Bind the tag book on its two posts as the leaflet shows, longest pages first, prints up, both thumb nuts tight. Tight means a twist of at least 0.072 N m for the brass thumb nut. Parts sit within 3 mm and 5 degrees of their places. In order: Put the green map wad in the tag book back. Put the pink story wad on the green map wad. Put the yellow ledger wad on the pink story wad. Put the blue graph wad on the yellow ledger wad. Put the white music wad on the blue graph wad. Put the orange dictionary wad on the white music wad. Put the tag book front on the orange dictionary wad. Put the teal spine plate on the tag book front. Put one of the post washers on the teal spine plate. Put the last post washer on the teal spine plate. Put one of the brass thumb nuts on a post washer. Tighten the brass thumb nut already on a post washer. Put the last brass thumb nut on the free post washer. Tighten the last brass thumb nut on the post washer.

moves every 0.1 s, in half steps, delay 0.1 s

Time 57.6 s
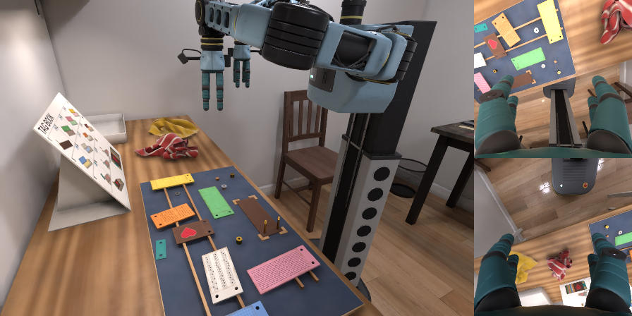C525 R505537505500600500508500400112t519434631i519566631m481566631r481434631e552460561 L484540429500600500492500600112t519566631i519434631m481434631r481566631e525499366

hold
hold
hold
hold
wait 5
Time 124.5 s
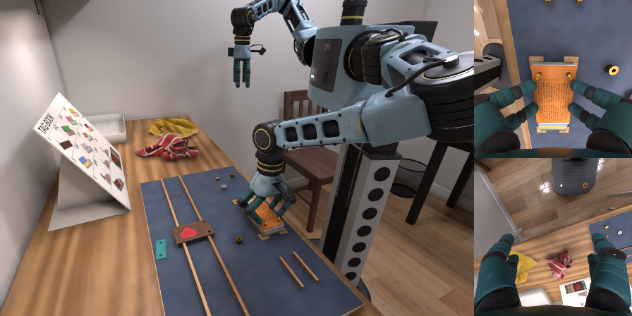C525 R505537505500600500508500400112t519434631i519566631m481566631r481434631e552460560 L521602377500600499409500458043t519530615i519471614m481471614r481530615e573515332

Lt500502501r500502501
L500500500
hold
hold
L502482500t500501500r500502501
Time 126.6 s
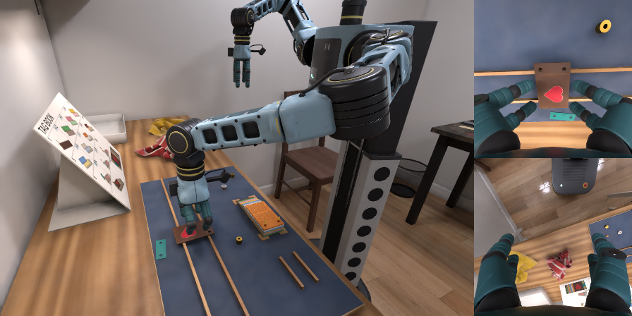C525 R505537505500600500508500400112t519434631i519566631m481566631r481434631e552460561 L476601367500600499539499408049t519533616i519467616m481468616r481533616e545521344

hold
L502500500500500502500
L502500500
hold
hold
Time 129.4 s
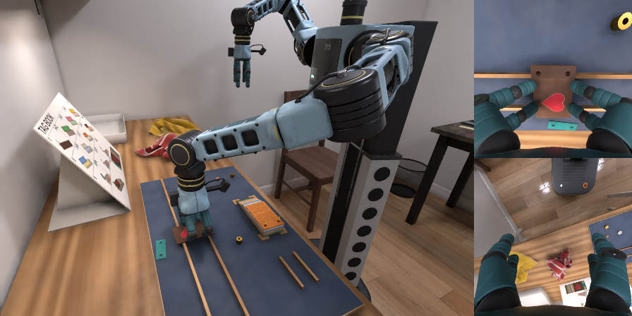C525 R505537505500600500508500400112t519434631i519566631m481566631r481434631e552460560 L476607367499600500542500409042t519529614i519471614m481471614r481529614e544522345

L504480500t500493498i500513495m500512496r500488496
L512456502500508500500
L524436507500520500500t500492497i500514494m500513495r500486495
L546440515500546500500t500491496i500515493m500514494r500485494
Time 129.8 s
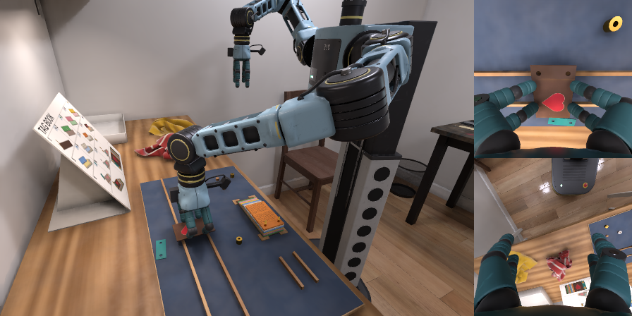C525 R505537505500600500508500400112t519434631i519566631m481566631r481434631e552460560 L477601367499600500538500407042t519529614i519471614m481471615r481529615e546520343

L569456524500570498500
L593476531500598498500t500490496i500517492m500516493r500484493
L611490536500616498500t500489496r500483493
L623496540500628498500t500489495i500518491m500517492r500482492
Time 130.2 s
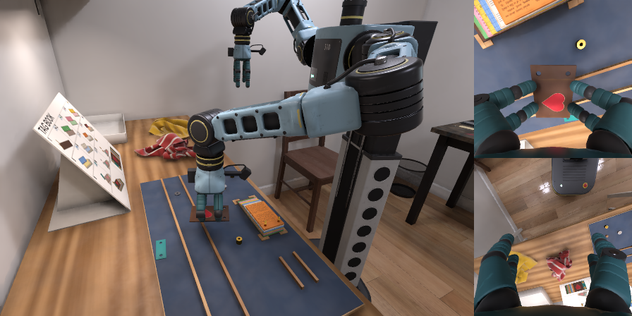C525 R505537505500600500508500400112t519434631i519566631m481566631r481434631e552460561 L491596372499600500489500401042t519529614i519471614m481471615r481529615e556517337

L625500542500630498500
L621502540500626498500t500488495i500520490m500519491r500480491
L609502536500614498500
L585504529500590498500t500487494i500521489m500520490r500479489
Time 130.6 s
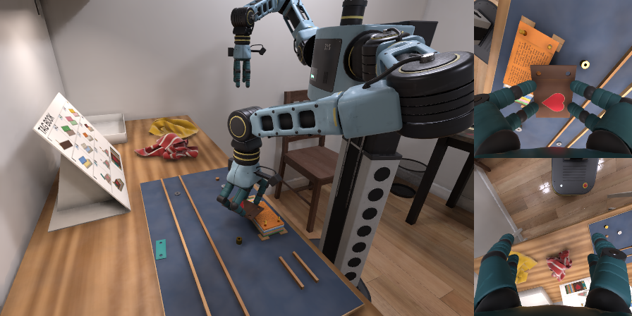C525 R505537505500600500508500400112t519434631i519566631m481566631r481434631e552460560 L511596378499600500425499433042t519529614i519471614m481471615r481529615e567515333

L561506520500564498500
L536504513500536498500
hold
hold
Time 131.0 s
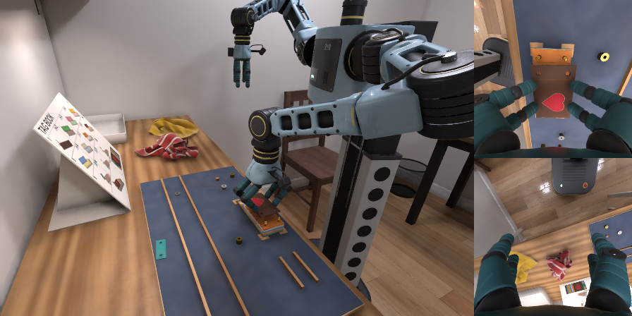C525 R505537505500600500508500400112t519434631i519566631m481566631r481434631e552460560 L518596381500600500410500457042t519529614i519471614m481471615r481529614e571515332

hold
hold
L502500500
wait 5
L506500494
L508502486502502502500
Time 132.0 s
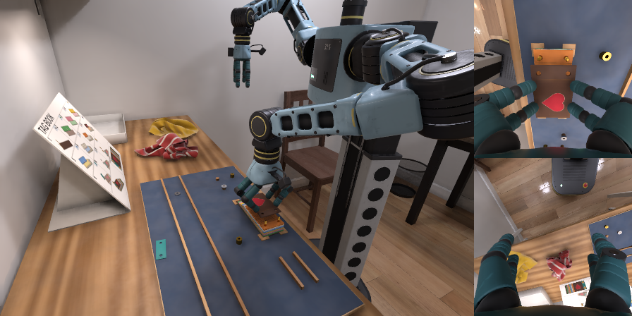C525 R505537505500600500508500400112t519434631i519566631m481566631r481434631e552460560 L519597381500600500410500457042t519529614i519471614m481471615r481529614e571515332

L513502480
L513502480
L508504486
L504510492
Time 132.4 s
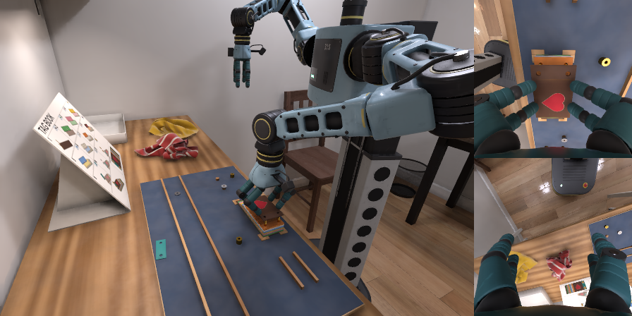C525 R505537505500600500508500400112t519434631i519566631m481566631r481434631e552460560 L520597378499600501409500458042t519529614i519471614m481471615r481529614e575514331

L502516498
L502520500
L502520502
L502516502
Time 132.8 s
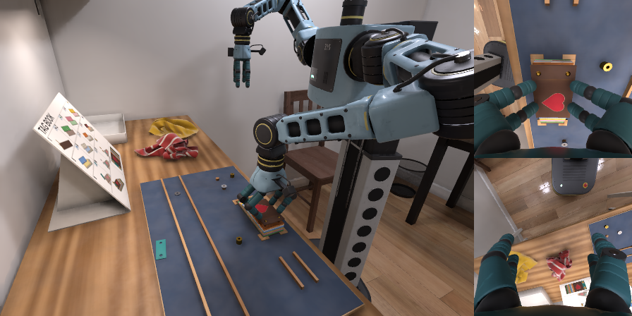C525 R505537505500600500508500400112t519434631i519566631m481566631r481434631e552460560 L520600377499600501409500458042t519529614i519471614m481471615r481529614e574515332

hold
hold
hold
hold
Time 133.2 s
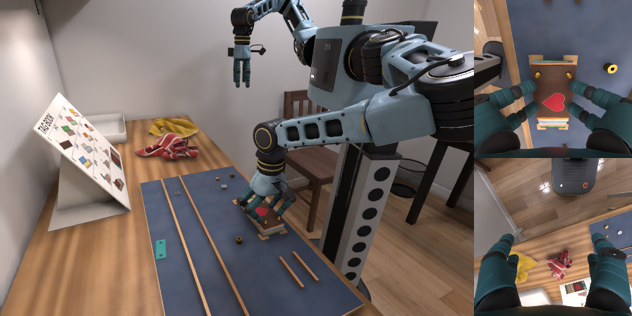C525 R505537505500600500508500400112t519434631i519566631m481566631r481434631e552460560 L520602377499600501409500458042t519529614i519471614m481471615r481529615e574515332

Lt500493498i500511496m500511496r500489496
Lt500499500i500499500m500499500r500499500
L502498500t500503502i500497502m500497502r500503502
hold
Lm500498501r500502501
hold
Li500499501
hold
L502496500
L502480500
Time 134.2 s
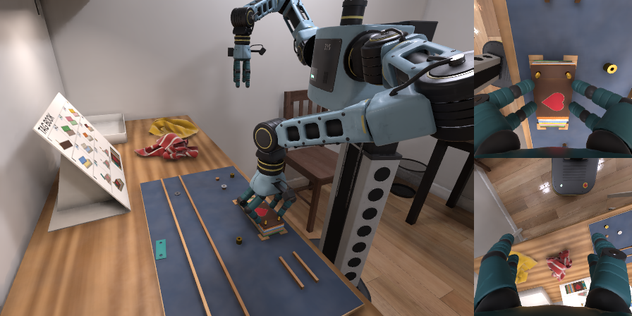C525 R505537505500600500508500400112t519434631i519566631m481566631r481434631e552460560 L520601377499600501409500458048t519532616i519468616m481469616r481531616e574515332

L498464500
L486460496r500501500
L468468489500502500500t500495495i500506495m500505495r500495495
L437482476500504500500t500490493i500510493m500509493r500491493e464496505
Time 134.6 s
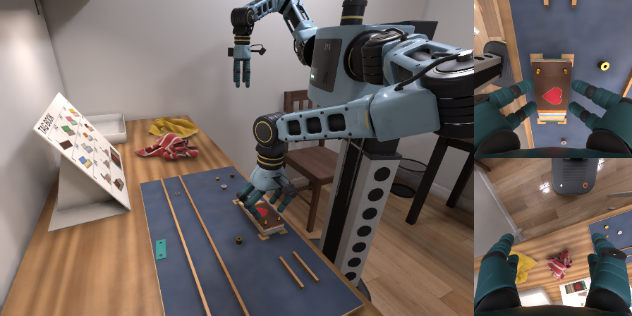C525 R505537505500600500508500400112t519434631i519566631m481566631r481434631e552460560 L519596377499600501409500458048t519532616i519468616m481469616r481531616e575514331

L407490463498508500500t500491494m500509494r500491494
L383496454498510500500t500491497i500508496m500508497r500492497
L370498448498510500500t500497499i500503499m500503499r500497499
L364498446498510502500t500495497i500507496m500507496r500493496
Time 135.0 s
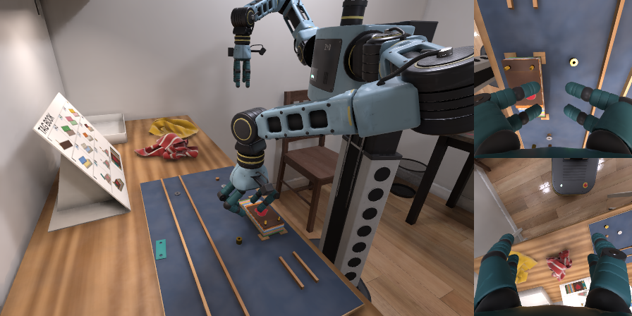C525 R505537505500600500508500400112t519434631i519566631m481566631r481434631e552460560 L503595370500600501407501462026t519520609i519478610m481479610r481522610e563515334

L360498445498510502500t500497500i500505500m500504500r500496500
L362498446496510502500t500496498i500506497m500506497r500494497
L364498448496510502500t500499501i500501501m500501501r500499501
L375504452496508502500t500497499i500505498m500505498r500495498
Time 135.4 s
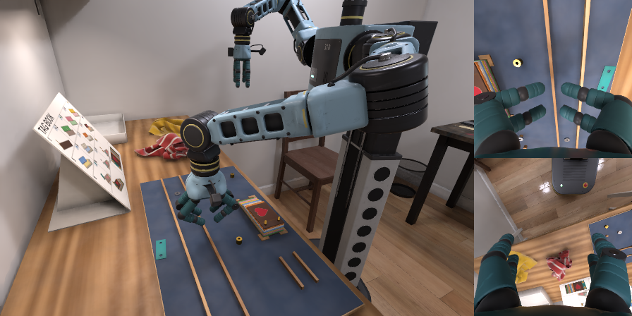C525 R505537505500600500508500400112t519434631i519566631m481566631r481434631e552460560 L479595361501600500405501468016t519516608i519484608m481484608r481516608e547517342

L393514459496508504500t500501502i500499502m500499502r500501502
L425536472t500501501
L455550483
L478544491
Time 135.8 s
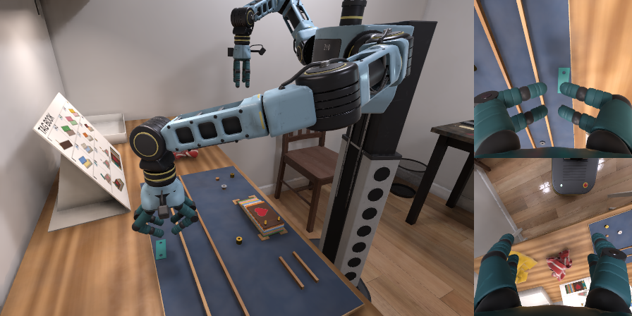C525 R505537505500600500508500400112t519434631i519566631m481566631r481434631e553460561 L462599354501600500404501472017t519517609i519484609m481484609r481516609e534522354

L492528496m500499500r500501500
hold
hold
hold
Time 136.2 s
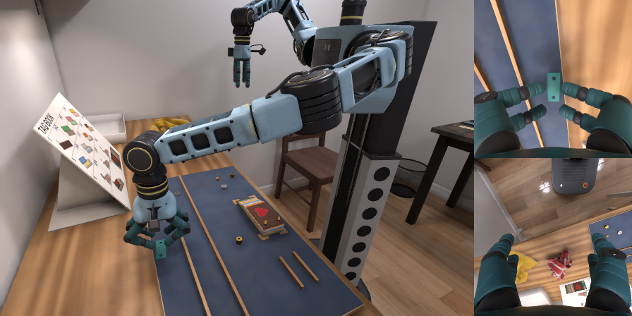C525 R505537505500600500508500400112t519434631i519566631m481566631r481434631e553460561 L460603353500600499404500472017t519517609i519483609m481483609r481517609e533524356

hold
hold
L500516504502500498500
L498532506
L498540508
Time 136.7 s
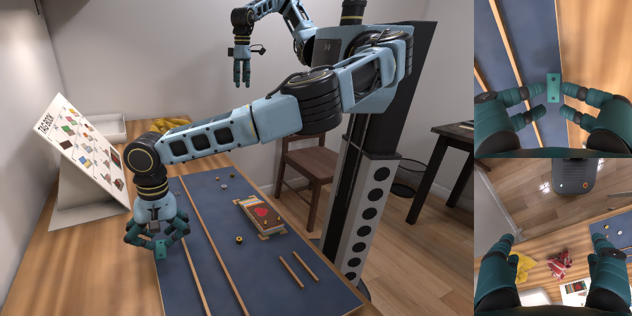C525 R505537505500600500508500400112t519434631i519566631m481566631r481434631e553460561 L460605353500600499404500472018t519517609i519483609m481483609r481517609e532525358

L500534506502500500500
L502526504
L502516502
hold
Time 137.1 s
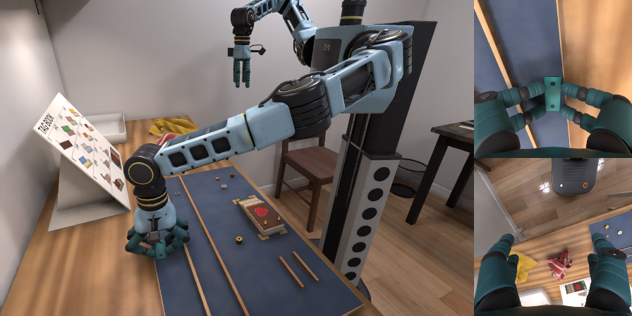C525 R505537505500600500508500400112t519434631i519566631m481566631r481434631e552460561 L459610354501600500404501472018t519517609i519483609m481483609r481517609e530528362

hold
Lt500496500i500505500m500505500r500495500
hold
Lt500496500
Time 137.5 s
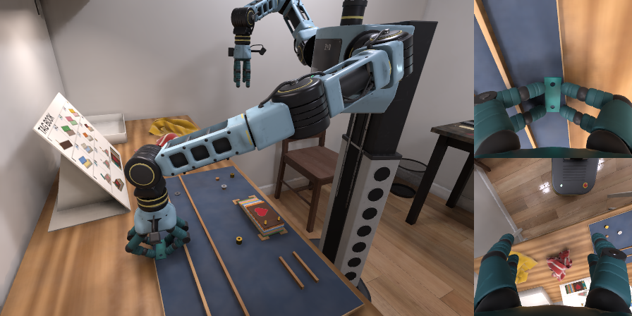C525 R505537505500600500508500400112t519434631i519566631m481566631r481434631e552460560 L459610354501600500404501472014t519515608i519485609m481485609r481515608e530528362

Lt500496501i500504501m500504501r500496501
Lt500499500i500501500m500501500r500499500
Lt500498499i500503498m500503498r500497498
Lt500497497i500506496m500506496r500494496
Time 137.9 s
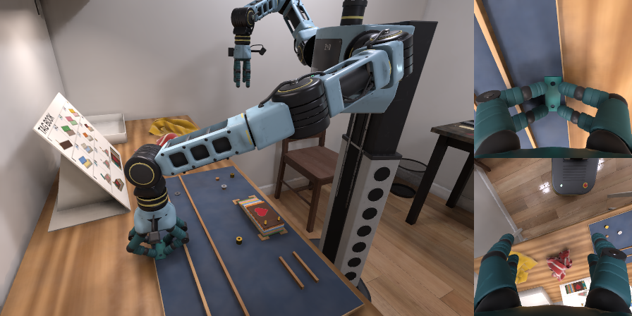C525 R505537505500600500508500400112t519434631i519566631m481566631r481434631e552460560 L459610354501600500404500472012t519514609i519486609m481486609r481514609e530528362

Li500507496m500507496r500494496
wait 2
L502498500i500506496m500506496
L504484500
L510460502500504500500
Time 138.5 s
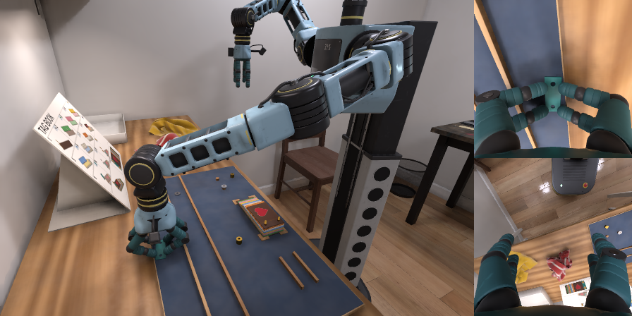C525 R505537505500600500508500400112t519434631i519566631m481566631r481434631e552460560 L459610354501600500404501472012t519514608i519486609m481486609r481514608e530528362

L522436505500512500500
L550430512500526500500e548450428
L577438519500544500500
L611460528502562500500
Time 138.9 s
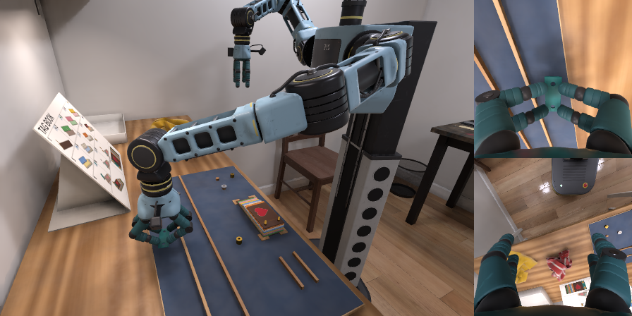C525 R505537505500600500508500400112t519434631i519566631m481566631r481434631e553460561 L465600356500600499401500485012t519514608i519486609m481486609r481514608e538520350

L633478532502576498500
L647490537502584498500
L651496539502588498500
L653498541502590498500
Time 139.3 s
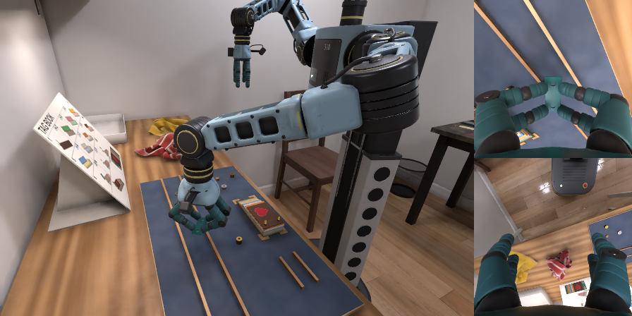C525 R505537505500600500508500400112t519434631i519566631m481566631r481434631e552460561 L488597361499600499405499530012t519514608i519486609m481486609r481514608e556516337

L653500539502590496500
L651500539502588496500
L645500537502586496500
L629502534500576498500
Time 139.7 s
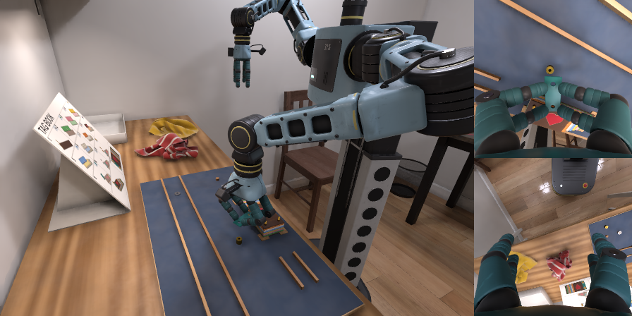C525 R505537505500600500508500400112t519434631i519566631m481566631r481434631e552460560 L513597368499600500432500573012t519514608i519486608m481486609r481514608e574513331

L605506529500562498500
L571504520502542498500
L542502511502526498500
L522502507
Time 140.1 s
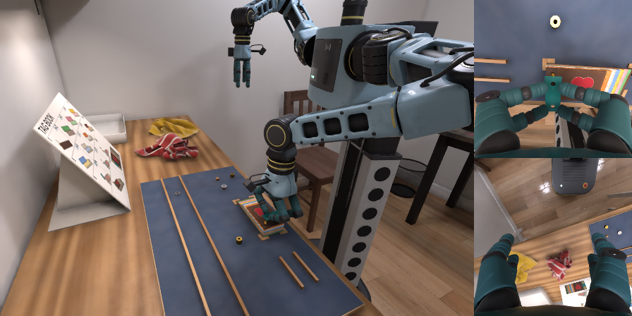C525 R505537505500600500508500400112t519434631i519566631m481566631r481434631e552460560 L527598371499600500456500590011t519514608i519486608m481486609r481514608e583512331

hold
L504500502
hold
hold
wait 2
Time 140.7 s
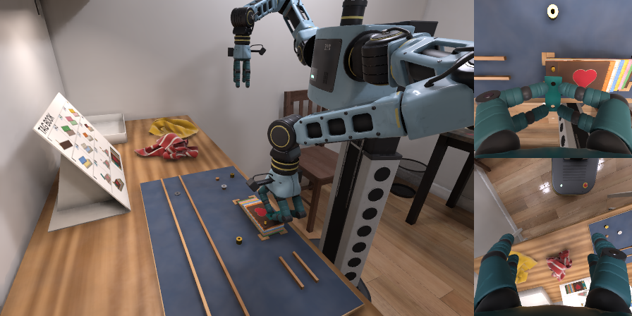C525 R505537505500600500508500400112t519434631i519566631m481566631r481434631e552460560 L528598372500600500458500591011t519514608i519487608m481486608r481513608e584512331

hold
L496500498
L488502494
L482504491500498500500
L482504491
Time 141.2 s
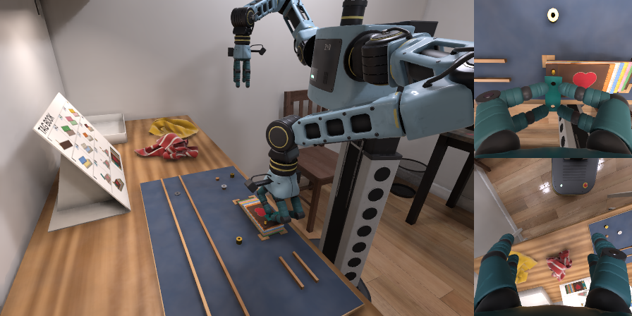C525 R505537505500600500508500400112t519434631i519566631m481566631r481434631e552460560 L526599371500600500458500591011t519514608i519487608m481487608r481513608e583512331

L488506494
L494508498
L500512500
L502516502
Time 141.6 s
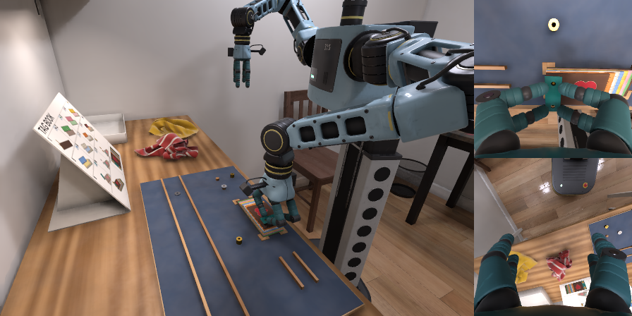C525 R505537505500600500508500400112t519434631i519566631m481566631r481434631e552460560 L524600370500600500457500590011t519514608i519487608m481487608r481513608e581512331

L502516502
L502514500
hold
hold
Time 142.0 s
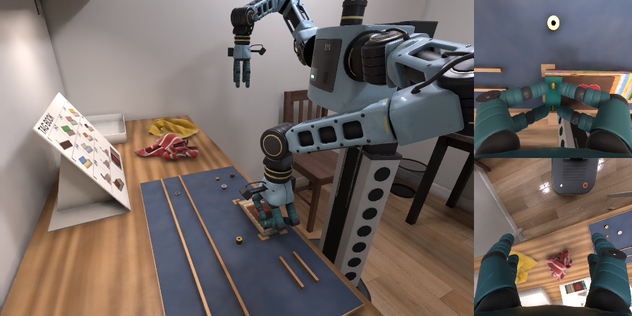C525 R505537505500600500508500400112t519434631i519566631m481566631r481434631e552460560 L524603370500600500457500590011t519514608i519487608m481487608r481513608e580513331

L502500502
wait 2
Lt500498499i500503499m500503499r500497498
Lt500501500i500499500m500499500r500501500
Lt500502500i500498500m500498500r500502500
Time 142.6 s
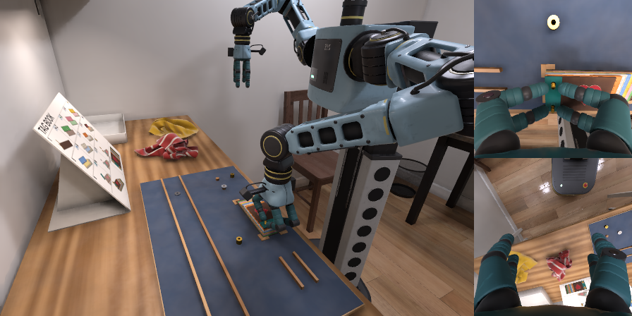C525 R505537505500600500508500400112t519434631i519566631m481566631r481434631e552460560 L524603370500600500457500590011t519514608i519487608m481487608r481513608e580513331

L502498500t500503500i500497500m500497500r500503500
Li500497500
Lr500502500
Li500498501m500499501
Lt500501501r500501501
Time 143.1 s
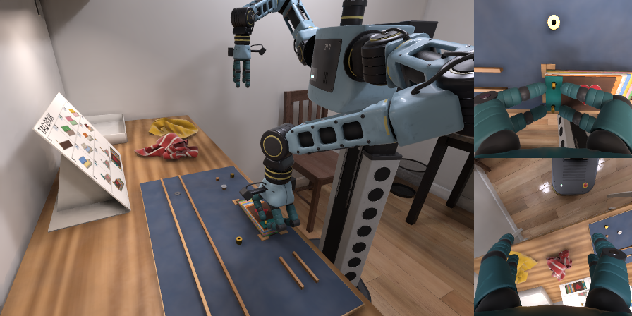C525 R505537505500600500508500400112t519434631i519566631m481566631r481434631e552460560 L524603370500600500457500590019t519517609i519483609m481483609r481517609e580513331

hold
Lm500499500
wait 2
L502480502
L500464504
L496456512
L489460526t500499499i500501499m500501499r500499499
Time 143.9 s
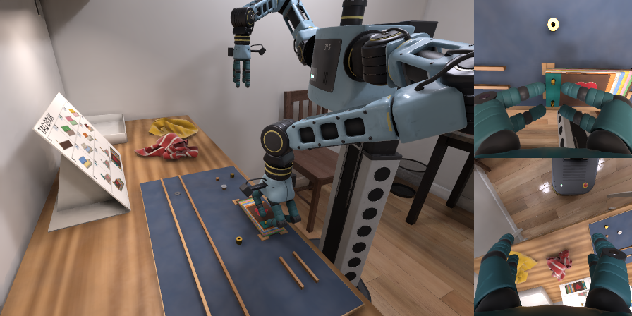C525 R505537505500600500508500400112t519434631i519566631m481566631r481434631e552460560 L524598370500600500457500590019t519517609i519483609m481483609r481517609e581512331

L476472551t500497498i500504498m500503498r500496498
L462486577t500499500i500501500m500501500r500499500e418514511
L449494604t500499500i500502499m500502499r500497499e383518524
L438498622t500501501i500499501m500500501r500501501
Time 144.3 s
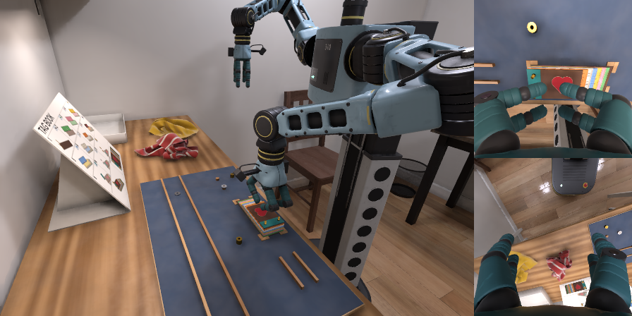C525 R505537505500600500508500400112t519434631i519566631m481566631r481434631e552460560 L518595382500600500457500590015t519516609i519485608m481484608r481515608e570514332

L436498632
L436498636
L438498636
L440500630
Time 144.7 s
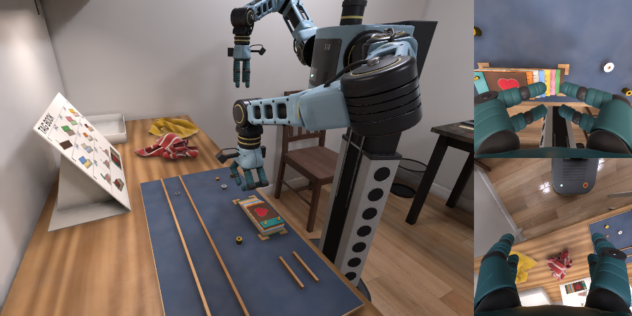C525 R505537505500600500508500400112t519434631i519566631m481566631r481434631e552460560 L506595404501600500457501590016t519516609i519484609m481484609r481516609e546519343

L448518610
L459534587
L474538555
L487532530
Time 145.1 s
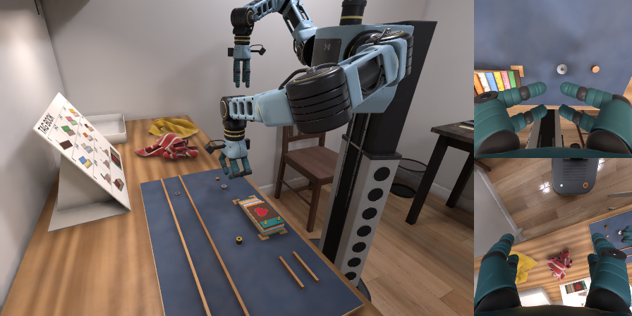C525 R505537505500600500508500400112t519434631i519566631m481566631r481434631e552460560 L499599420501600500457501590016t519516609i519484609m481484609r481516609e533523356

hold
L502508502
hold
hold
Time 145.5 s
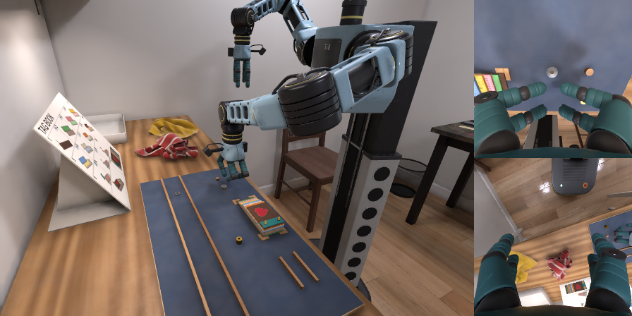C525 R505537505500600500508500400112t519434631i519566631m481566631r481434631e552460560 L498602422500600500457500590016t519516609i519484609m481484609r481516609e533525357

hold
hold
hold
hold
L502500498
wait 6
L494512496
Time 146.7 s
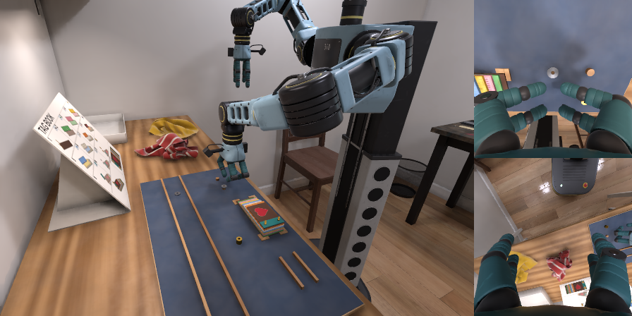C525 R505537505500600500508500400112t519434631i519566631m481566631r481434631e552460560 L498602421500600500457500590016t519516609i519484609m481484609r481516609e533525357

L490526494
L490532494
L494530496
L500522496
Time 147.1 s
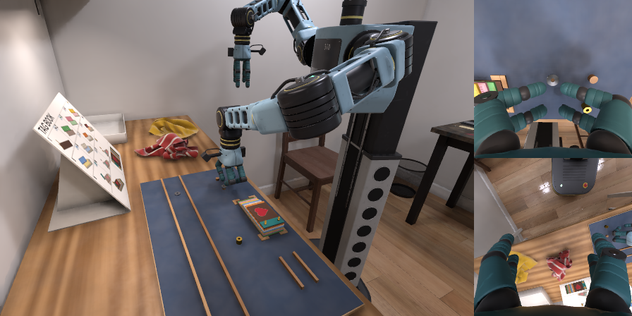C525 R505537505500600500508500400112t519434631i519566631m481566631r481434631e552460560 L496607420500600500457500590016t519516609i519484609m481484609r481516609e533527358

L502514498
hold
hold
hold
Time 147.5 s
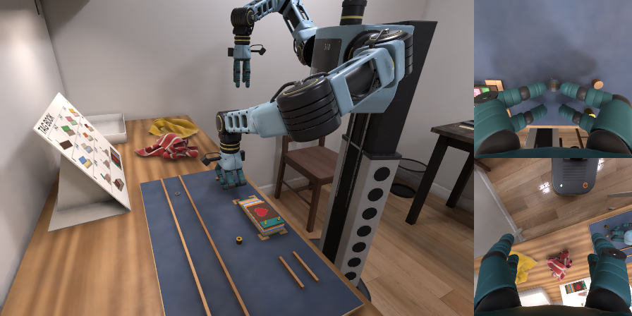C525 R505537505500600500508500400112t519434631i519566631m481566631r481434631e552460560 L496608420500600500457500590016t519516609i519484609m481484609r481516609e533528358

Lt500495500i500505500m500505500r500495500
hold
Lt500495500i500505500m500505500r500495500
Lt500501500i500499500m500505500r500495500
Li500499500m500505500r500495500
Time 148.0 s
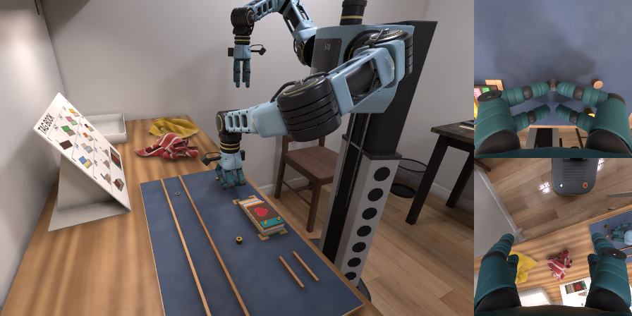C525 R505537505500600500508500400112t519434631i519566631m481566631r481434631e552460560 L496608420500600500457500590008t519512609i519488609m481490609r481510609e533527358

Lm500505500r500495500
Lt500499500m500503500r500497500
Lt500498499i500503499m500501499r500499498
Lt500497498i500505498m500502497r500498497
hold
Lt500497499i500504498m500503498r500497498
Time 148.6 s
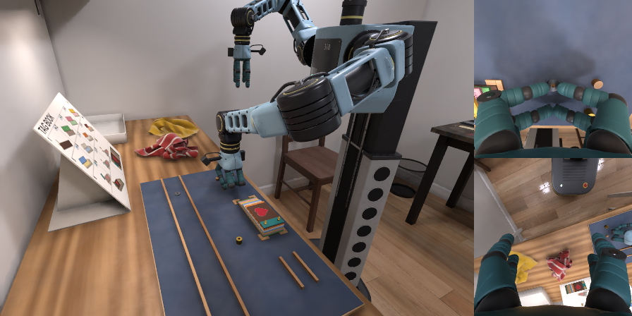C525 R505537505500600500508500400112t519434631i519566631m481566631r481434631e552460560 L496608420500600500457500590008t519512608i519488608m481494608r481506608e533527358

Li500505498m500503498r500496498
Lt500496498i500505497m500504497r500496497
Li500506496r500495497
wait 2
L502488500
L502474498
L508452492
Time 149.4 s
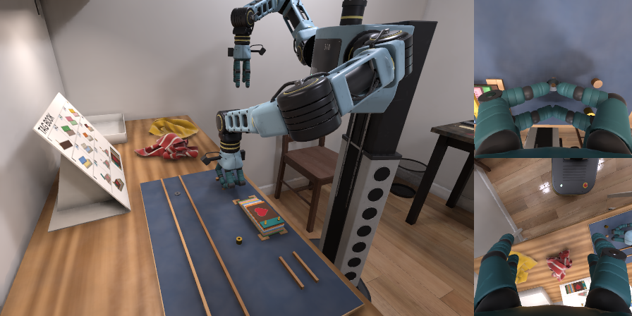C525 R505537505500600500508500400112t519434631i519566631m481566631r481434631e552460560 L496607420500600500457500590008t519512608i519488608m481494608r481506608e533527358

L519438481e513466472
L539446459
L558462436
L579482412
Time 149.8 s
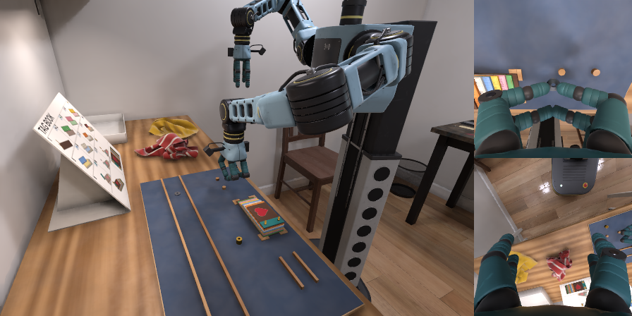C525 R505537505500600500508500400112t519434631i519566631m481566631r481434631e552460561 L501598414499600500457499590008t519512608i519488608m481494608r481506608e538522350

L593492397
L602498389
L606500387
L604500387498500498500
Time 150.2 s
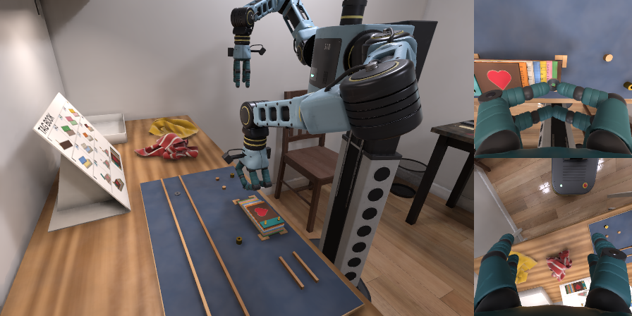C525 R505537505500600500508500400112t519434631i519566631m481566631r481434631e552460561 L517597396499600501457499590008t519512608i519488608m481494608r481506608e558518336

L602502391
L591504405
L575506422
L552506446
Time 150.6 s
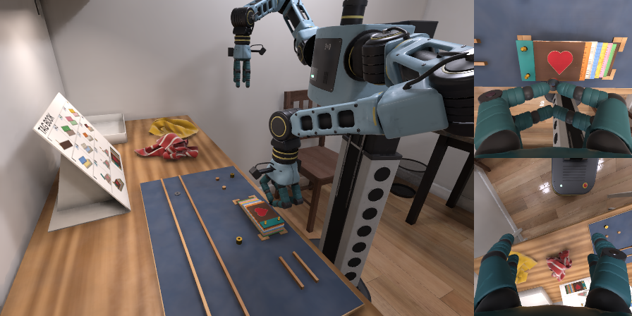C525 R505537505500600500508500400112t519434631i519566631m481566631r481434631e552460560 L532597380499600500457499590008t519512608i519488608m481494608r481506608e583512331

L531504467
hold
hold
hold
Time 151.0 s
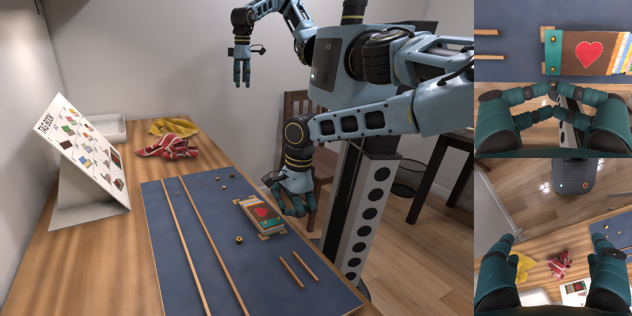C525 R505537505500600500508500400112t519434631i519566631m481566631r481434631e552459560 L536598376500600500457500590008t519512609i519488608m481494608r481506608e588510331

hold
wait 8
L494500498
L488502496
L482502491
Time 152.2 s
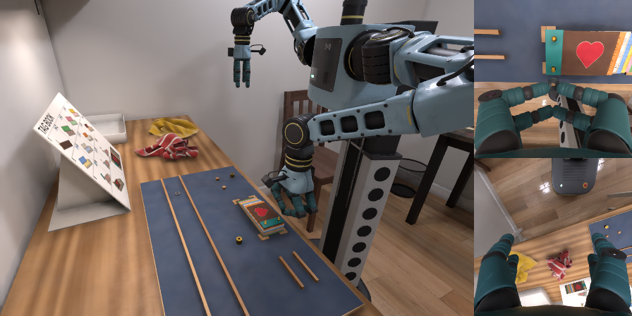C525 R505537505500600500508500400112t519434631i519566631m481566631r481434631e552459560 L536598375500600500457500590008t519512609i519488608m481494608r481506608e588510331

L480502491
L486504494
L494506498
L500512500
